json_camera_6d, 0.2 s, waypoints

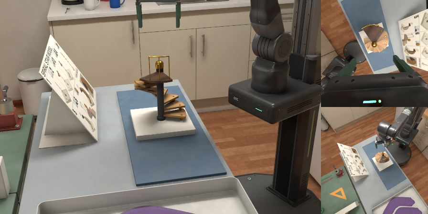R -5 -268 1338, 3 90 44, -99 -2 11, 110. Base. Camera 1572, -3 -90 -44
{"arm": {"position": [-0.005, -0.268, 1.338], "rotation": [-0.102, 0.436, -0.894, -0.994, -0.017, 0.105], "gripper": 0.110}, "base": [0.000, 0.000, 0.000]}

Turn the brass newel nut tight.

{"done": true}
